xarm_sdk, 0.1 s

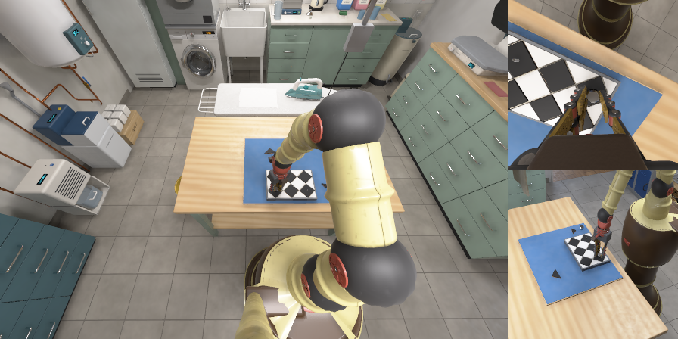R 446 76 947, 0 0 -100, -46 89 0, 27. Base. Camera 45 193 1809, 51 0 -86, 0 -100 0
arm.set_servo_cartesian([445.5, 76.2, 947.4, 180.0, 0.1, -152.8])
arm.set_gripper_position(171)
base.move(0.0, 0.0, 0.0)

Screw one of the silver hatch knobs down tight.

arm.set_servo_cartesian([445.5, 76.1, 947.8, 180.0, 0.0, -152.9])
arm.set_gripper_position(230)
